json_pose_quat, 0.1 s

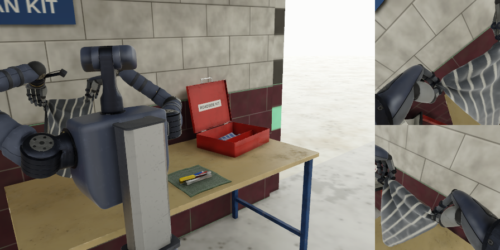R 594 -145 472, 24 37 -90, 95 11 30, 0, tips 16 40 125, 22 48 125, 8 48 126, -13 47 121, -28 49 109. L 613 59 473, 29 -6 -96, -94 17 -30, 0, tips 17 -45 122, 21 -59 126, 4 -56 124, -12 -52 122, -28 -54 109. Base. Camera -832 429 697, 74 -62 -25, -65 -76 -4
{"right": {"position": [0.594, -0.145, 0.472], "rotation": [0.030, -0.628, -0.745, -0.224], "gripper": 0.000, "thumb": [0.016, 0.040, 0.125], "index": [0.022, 0.048, 0.125], "middle": [0.008, 0.048, 0.126], "ring": [-0.013, 0.047, 0.121], "little": [-0.028, 0.049, 0.109]}, "left": {"position": [0.613, 0.059, 0.473], "rotation": [0.094, -0.633, 0.760, -0.116], "gripper": 0.000, "thumb": [0.017, -0.045, 0.122], "index": [0.021, -0.059, 0.126], "middle": [0.004, -0.056, 0.124], "ring": [-0.012, -0.052, 0.122], "little": [-0.028, -0.054, 0.109]}, "base": [0.000, 0.000, 0.000]}

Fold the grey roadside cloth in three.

{"right": {"thumb": [0.019, 0.073, 0.108], "index": [0.019, 0.031, 0.117], "middle": [0.005, 0.039, 0.121]}, "left": {"thumb": [0.019, -0.067, 0.111], "index": [0.020, -0.041, 0.118], "middle": [0.005, -0.049, 0.121]}}
